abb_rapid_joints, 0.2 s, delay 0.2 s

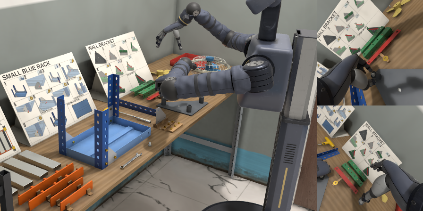R joints 65 64 -36 117 -112 96 -141, 507 -320 1060, 0 0 -100, 100 0 0, 96, tips 15 -12 123, 21 106 124, 4 106 125, -13 107 122, -28 104 102. L joints 73 1 -89 95 35 -77 66, 489 -157 854, 9 3 -100, -87 50 -6, 12, tips 15 -27 124, 16 -64 126, 6 -45 71, -10 -42 62, -22 -41 57. Torso joints 634. Base. Camera 124 1770 1638, 18 -90 -39, -97 -22 5
T_ROB_R: MoveAbsJ [65.5,64.1,-35.8,116.7,-112.3,96.0,-140.5], vmax, fine, tool0;
T_ROB_R: g_MoveTo 96.0;
T_ROB_R: Set_thumb [14.9,-12.0,123.1];
T_ROB_R: Set_index [21.1,105.6,124.2];
T_ROB_R: Set_middle [3.9,106.3,125.3];
T_ROB_R: Set_ring [-12.6,106.7,121.6];
T_ROB_R: Set_little [-28.2,104.3,102.2];
T_ROB_L: MoveAbsJ [73.1,1.3,-89.1,94.7,35.0,-77.3,65.7], vmax, fine, tool0;
T_ROB_L: g_MoveTo 11.9;
T_ROB_L: Set_thumb [14.7,-27.3,124.4];
T_ROB_L: Set_index [15.6,-63.6,125.7];
T_ROB_L: Set_middle [6.5,-44.7,70.8];
T_ROB_L: Set_ring [-9.7,-41.7,62.1];
T_ROB_L: Set_little [-21.9,-40.6,56.6];
Set_torso [634.1];
Set_base [0.0,0.0,0.0];

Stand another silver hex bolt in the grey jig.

T_ROB_L: MoveAbsJ [74.8,1.1,-87.2,95.5,37.0,-79.2,64.8], vmax, fine, tool0;
T_ROB_L: g_MoveTo 9.6;
T_ROB_L: Set_thumb [14.8,-30.2,124.5];
T_ROB_L: Set_index [15.5,-63.5,125.7];
T_ROB_L: Set_middle [6.4,-44.6,72.0];
T_ROB_L: Set_ring [-9.7,-41.7,65.3];
T_ROB_L: Set_little [-21.8,-40.6,57.8];
